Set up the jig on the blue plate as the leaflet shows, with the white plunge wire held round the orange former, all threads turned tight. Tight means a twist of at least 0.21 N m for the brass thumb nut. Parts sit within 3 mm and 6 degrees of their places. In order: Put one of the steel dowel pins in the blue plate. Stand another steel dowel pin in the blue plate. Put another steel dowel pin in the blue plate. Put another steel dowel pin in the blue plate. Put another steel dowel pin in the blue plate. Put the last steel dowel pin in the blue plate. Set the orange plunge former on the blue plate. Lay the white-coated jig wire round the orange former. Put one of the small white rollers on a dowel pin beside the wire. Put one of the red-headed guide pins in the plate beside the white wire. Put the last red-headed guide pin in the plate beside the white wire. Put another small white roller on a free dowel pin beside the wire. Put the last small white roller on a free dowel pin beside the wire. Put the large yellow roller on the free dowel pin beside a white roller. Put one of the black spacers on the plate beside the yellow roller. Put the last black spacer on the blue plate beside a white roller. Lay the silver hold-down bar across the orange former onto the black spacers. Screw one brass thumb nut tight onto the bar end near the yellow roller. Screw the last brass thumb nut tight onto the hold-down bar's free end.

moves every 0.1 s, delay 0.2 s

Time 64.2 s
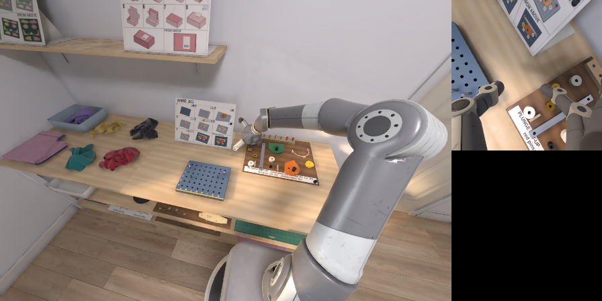C546 R527651412472588538577497564059t500449676i530624657m500532678r470625657e575542303

R521501523501518499500t500512500m500495500
R521501523501518498500t500513500m500495500
R522501524501518498500t500513500m500497500
R521501524501518499500t500513499
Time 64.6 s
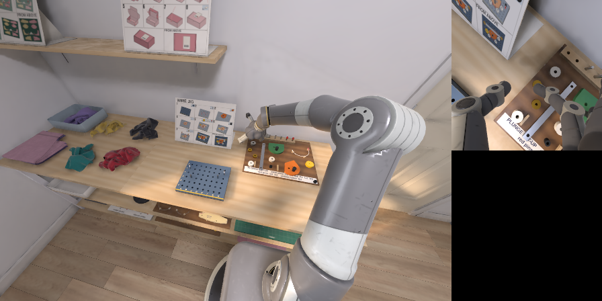C546 R537652422484588544592496540036t500462677i530624657m500522678r470625657e567543307

R521502524501518499500
R521502524500518498500t500503499i500499501m500494498r500498501
R521501524500518498500t500503500i500501500m500499500r500501500e484511516
R521502524500518499500t500505500m500501500
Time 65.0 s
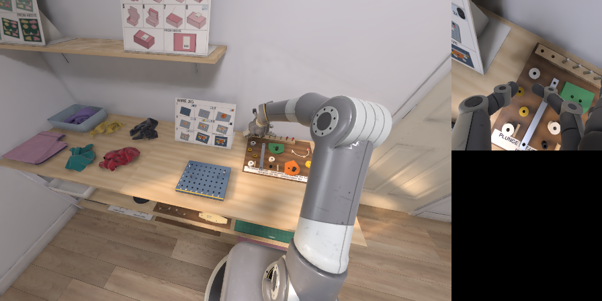C546 R547652433498588547599495513021t500474676i530624657m500518678r470624657e559546314

R522502524501519499500r500501499
R521502525501518498500t500501499i500499501m500498499r500499501
R520501524500518498500t500504498i500498502m500492497r500496504
R522502524500518499500t500501500i500501499m500501500r500501500
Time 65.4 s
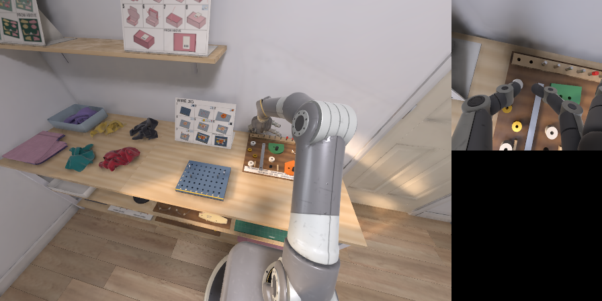C546 R558653445514588545598493482016t500478675i530624658m500517677r470624657e553553322

R522504525500518499500r500501499
R521506524500517499500m500505502r500501499
R517511520501514499500r500501499
R513515515501511499500r500503497
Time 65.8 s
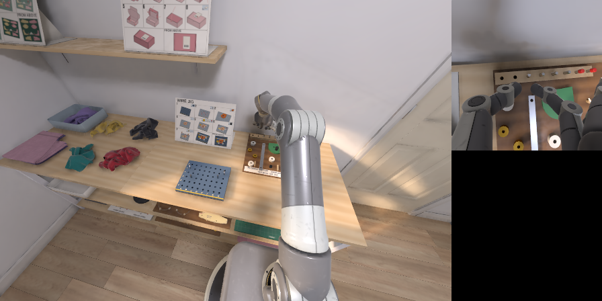C546 R567654455525588540591493459017t500479675i530623658m500518678r470622659e548566332

R507513509500506499500
R502508503500502499500
R501504500
R500504499r500504496
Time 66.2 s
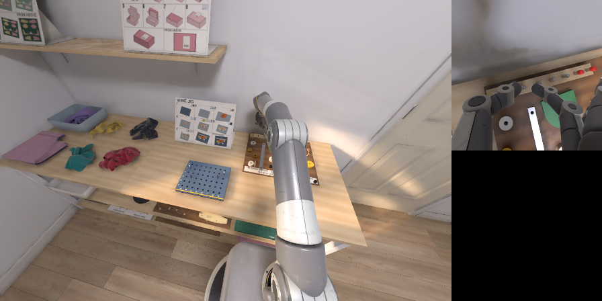C546 R571660459530588537586492449017t500478675i530623658m500519678r470622659e547575338

R500505500
R500504500
R500504500
R500504500
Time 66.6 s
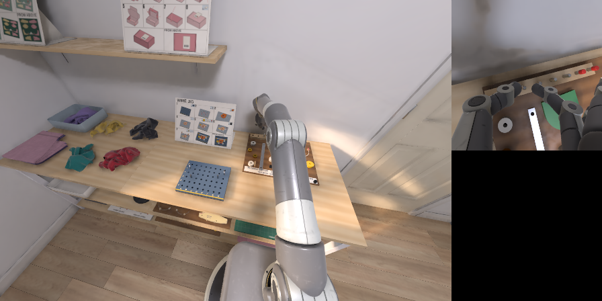C546 R571662459530588537586492449017t500478675i530623658m500519678r470622659e547575338

R500504500
R500504500
R500504500
R500504500
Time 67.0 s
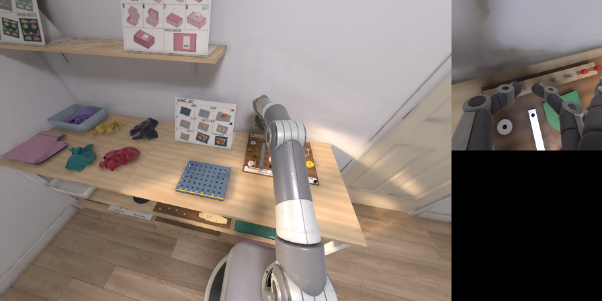C546 R571663459530588537586492449017t500478675i530623658m500519678r470622659e547576338

R500504499
R500505499
R500505500
R500505500
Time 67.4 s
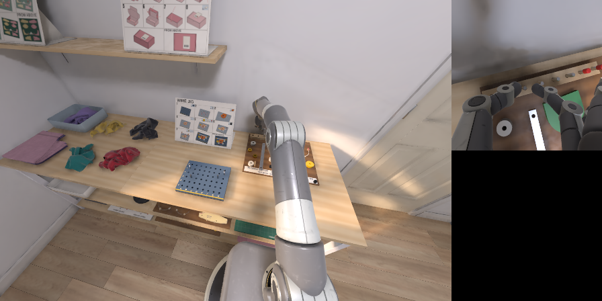C546 R571666459530588537586492449017t500478675i530623658m500519678r470622659e547576339

R500504500
R500504500
R500505500
R500504500
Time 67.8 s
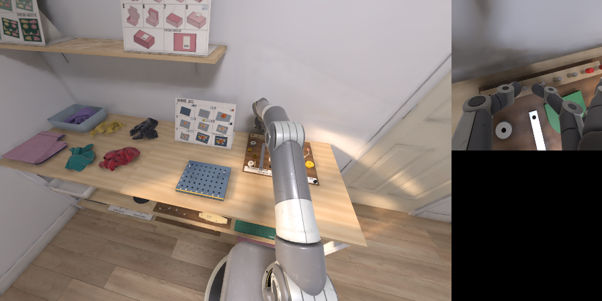C546 R570668459530588537586492449017t500478675i530623658m500519678r470622659e546577339

R500502500
hold
hold
R500504499
R500508499
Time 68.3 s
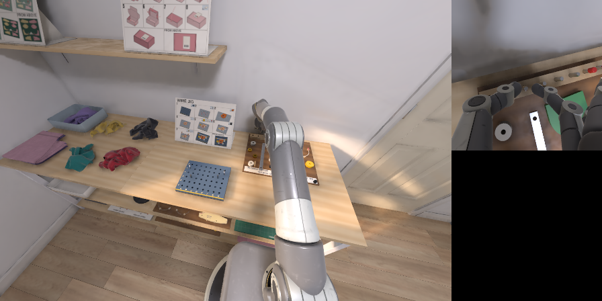C546 R570669459530588537586492449017t500478675i530623658m500519678r470622659e546578339

R500510500
R500509500
R500507500
R500505500t500503500m500496500r500503498
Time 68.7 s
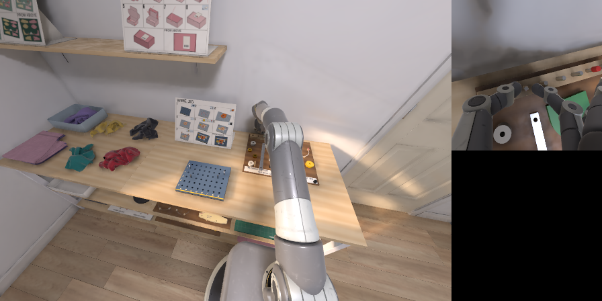C546 R570672459530588537586492449017t500478675i530623658m500519678r470622659e546579340

Rt500504500m500495500
Rt500504500m500495500
Rt500504500m500495500
Rt500504500m500495500
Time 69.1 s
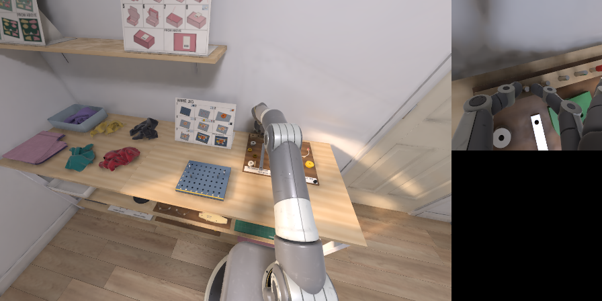C546 R570674459530588537586492449011t500481675i530623658m500516678r470624658e546580340

Rt500501501m500498500
Rt500502499i500500499m500494497r500499501
Rt500506497i500497503m500489495r500493506
Rt500509496i500493506m500486493
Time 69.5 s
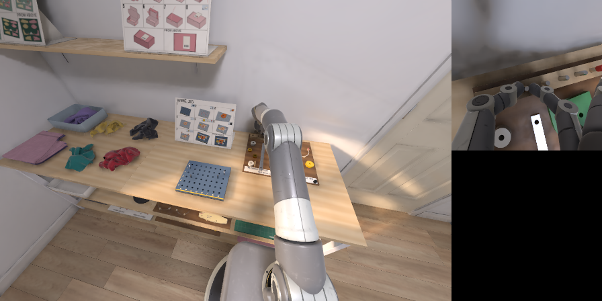C546 R570674459530588537586492449007t500483676i530623658m500513679r470625657e546580340

Ri500492506m500487494r500492506
R501497500t500509496i500491506m500486494r500492506
R500486500i500493505r500492506
R498474498i500492505r500492505e504486493
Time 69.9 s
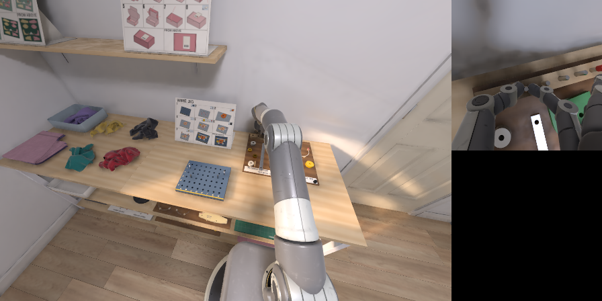C546 R570674459530588537586492449005t500484675i530614666m500511677r470616664e546580340

R490469491500495500500t500509497i500492505r500492505e503473486
R482473483500490500500r500492505
R472483474500485500500i500494503r500492505
R465492469500482500500r500492504
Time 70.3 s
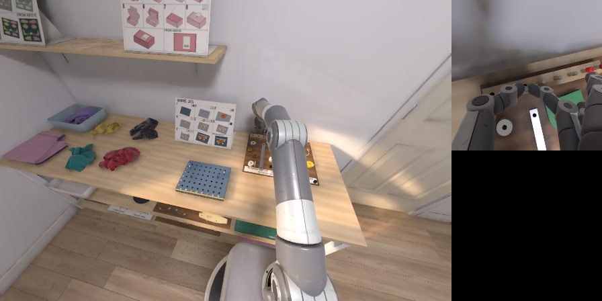C546 R568663456528588539588492454004t500484675i530605672m500512677r470607670e547569334

R463497466499481500500i500496502
R461500465499480501500i500496502r500496502
R461501465499480501500i500496502r500496501
R462501465499480500500
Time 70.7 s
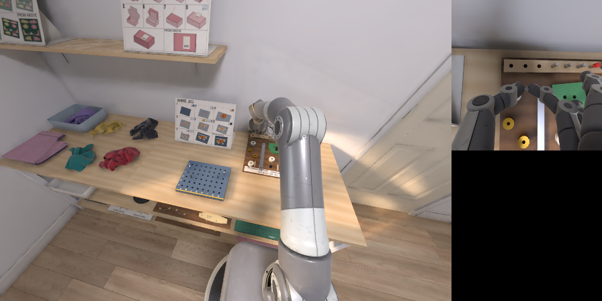C546 R550660441515588546598492484004t500484675i530599675m500512678r470597675e547553322

R461501466499480500500
R462501466499479501500e513484481
R462501466499479501500i500498500e515487483
R462501466500480501500e513489484
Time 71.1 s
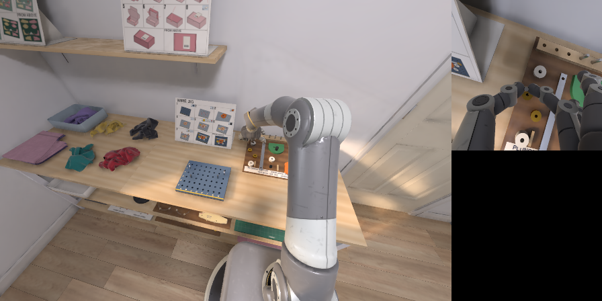C546 R532661425500588548598491515004t500484675i530597676m500512678r470594676e549544313

R461501466500480501500
R461501466499480500500
R462500467499480500500
R461501467499479501500
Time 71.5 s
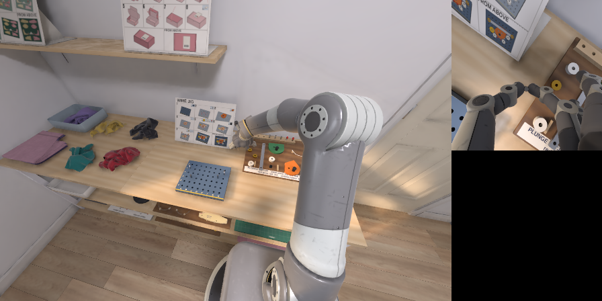C546 R517661412487587547591491541004t500484675i530594676m500512678r470594676e553539306

R461501466499479501500
R462501466499480501500
R461501467499480501500
R461501468499479501500e514506505
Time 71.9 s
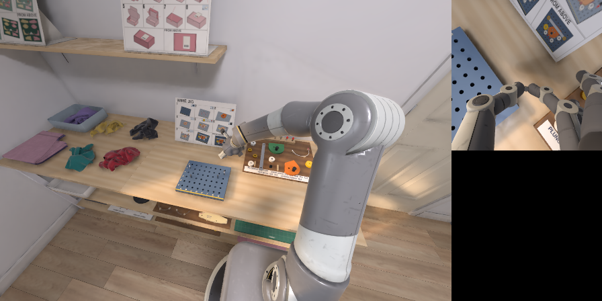C546 R499661396474588540573491567004t500484675i530595676m500512678r470594676e557538303

R461501467499479500500e513507508
R461501467499480500500
R461501467499480501500
R461501468500480501500
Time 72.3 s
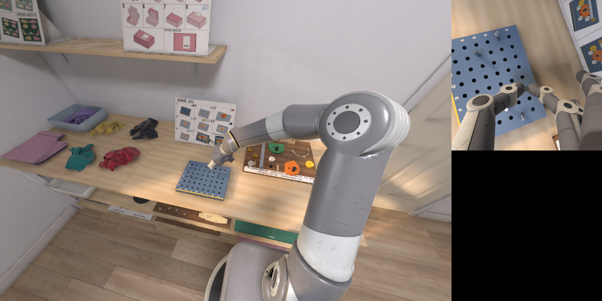C546 R481661381463588530549491587004t500484675i530595676m500512678r470594676e560540305

R463504470500481501500
R466508471499482500500
R476515480499487500500t500509496m500487495
R486519488499493501500
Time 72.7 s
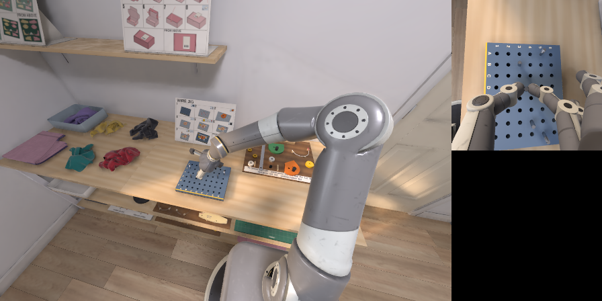C546 R464663367456588517521491597004t500484675i530595676m500512678r470594676e560544311

R494514495500497501500
hold
hold
hold
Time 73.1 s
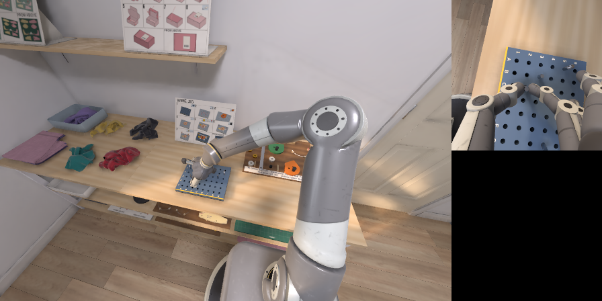C546 R458669362454588512511492599004t500484675i530595676m500512678r470594676e558547315

R500501501
R500502501499500500500
hold
hold
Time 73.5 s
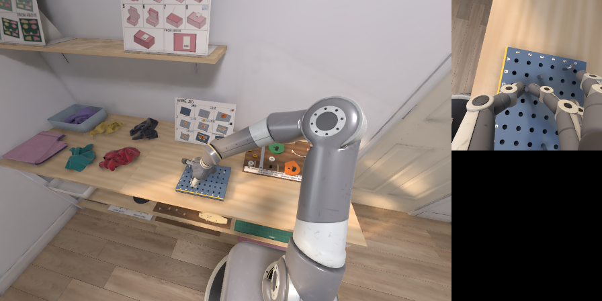C546 R458669362454588512511492599004t500484675i530595676m500512678r470594676e558548316

hold
R499500500
hold
R500502500
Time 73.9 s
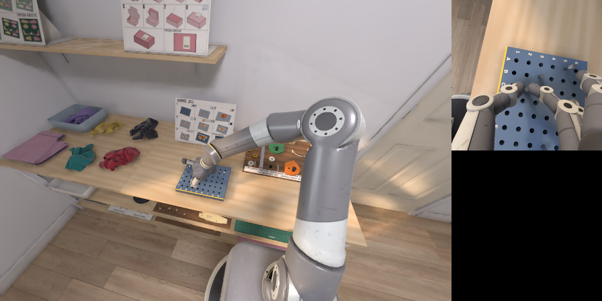C546 R458670363454588512511493599004t500484675i530595676m500512678r470594676e558548316

R500503500
R500505500
R500508500
R501509500
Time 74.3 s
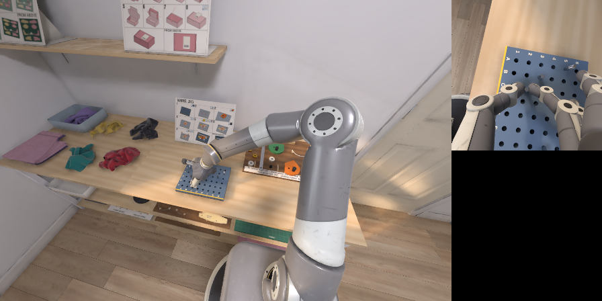C546 R458671363454588512511492599004t500484675i530595676m500512678r470594676e557548317

R501508500
R500505500
hold
hold
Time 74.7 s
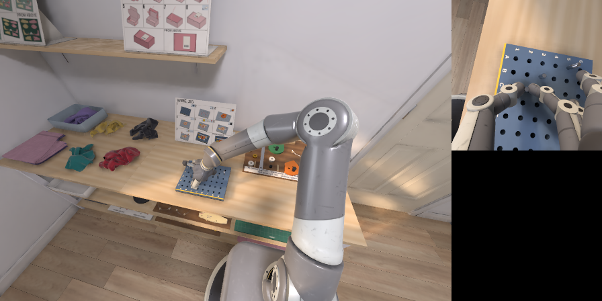C546 R458674363454588512511493599004t500484675i530595676m500512678r470594676e556550318

hold
Rt500504498m500493497
Rt500501500m500499500
Rt500499500m500501500
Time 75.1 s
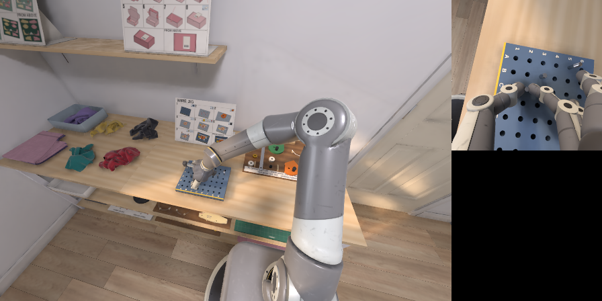C546 R458675363454588512511493599004t500484675i530595676m500512678r470594676e556550318

Rt500497500m500503500
Rt500496500m500503500
Ri500502499m500504500r500502499
Ri500512494m500504500r500512494
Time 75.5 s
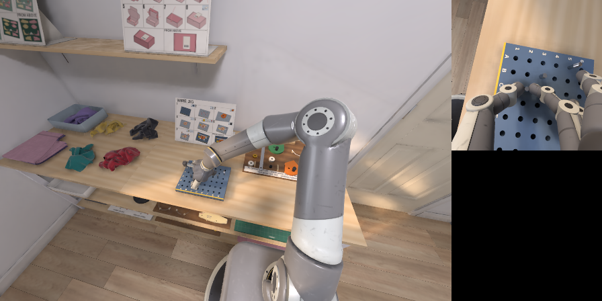C546 R458675363454588512511493599009t500482675i530595676m500515678r470594676e556550318

Ri500520489r500516491
Ri500517490r500521488
Ri500514490r500514491
R500492500t500499500i500511492r500510493
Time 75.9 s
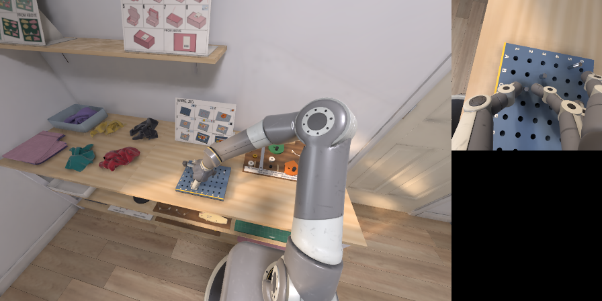C546 R458675363454588512511492599016t500480676i530609668m500519678r470607669e556550318

R501478500i500508494r500508493
R508470504500503500500i500505496r500507495e512489485
R518472513500509500500i500503498e514487481
R529481522500514500500
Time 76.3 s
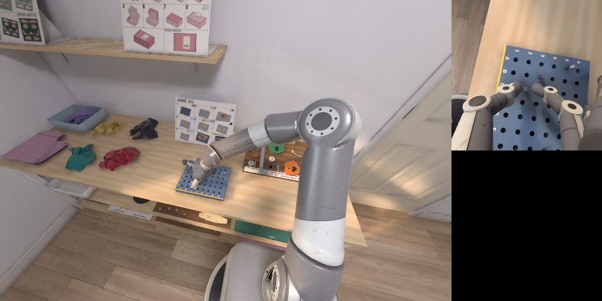C546 R459668363454588512512492599017t500479676i530622659m500519678r470621659e559546314

R536490528500517500500
R540496531500519500500
R542499532500520500500i500502498r500501499
R543499532500520500500
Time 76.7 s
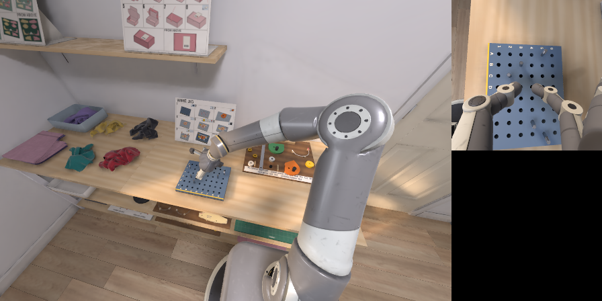C546 R475661375459588524537492593017t500479676i530623659m500519678r470624658e563541306

R543500532500520499500
R543500533500520499500
R542500533501520500500
R542500532501520500500r500502498e494498500
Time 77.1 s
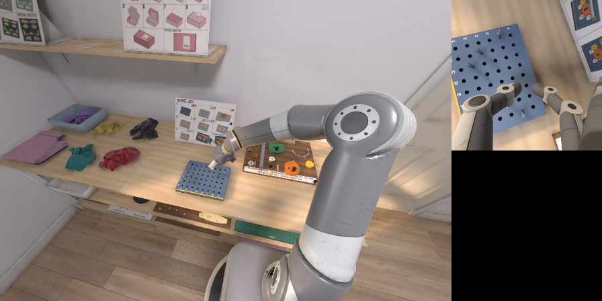C546 R492661388467588533560493579017t500479676i530623659m500519678r470623658e562539303

R542500532500520499500e492500502
R542500533500520499500e489501504
R542500533501521499500e489502506
R542500532501521499500e489504509
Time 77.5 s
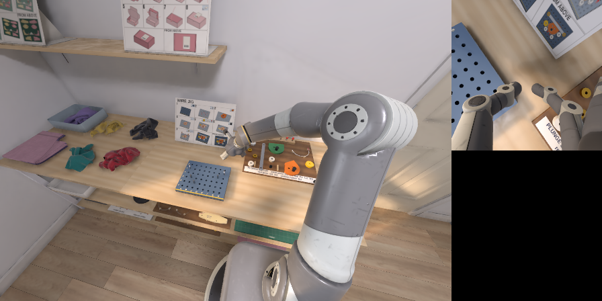C546 R513661405480588543584493554017t500479676i530623659m500519678r470623659e559539304

R542500532500520499500e489506511
R541500533500520499500
R541500533501520499500
R542500533501520499500
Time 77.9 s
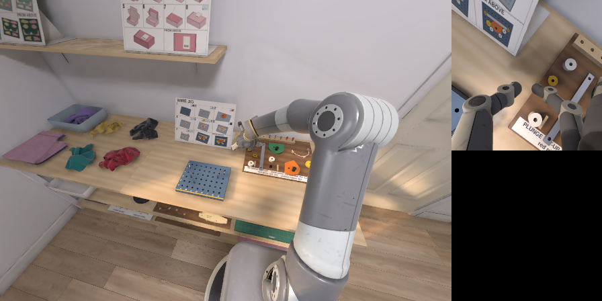C546 R530661418492588546595493529017t500479676i530623659m500519678r470623659e556542309

R542500533500520499500
R541501533500520499500
R541501534501521499500
R542500534501521499500
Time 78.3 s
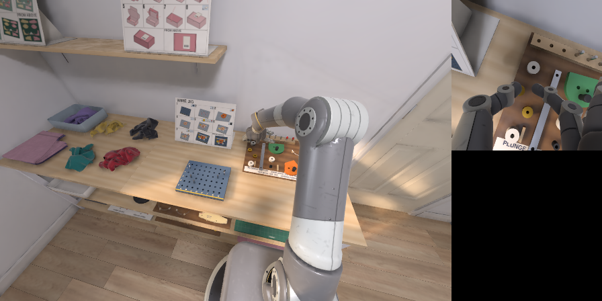C546 R551661434509588546600492495017t500479676i530623659m500519678r470623659e553549318

R542500534501520500500e500529526
R540502533501519500500e502533527
R539506530500518499500e501538527
R530512525500515499500
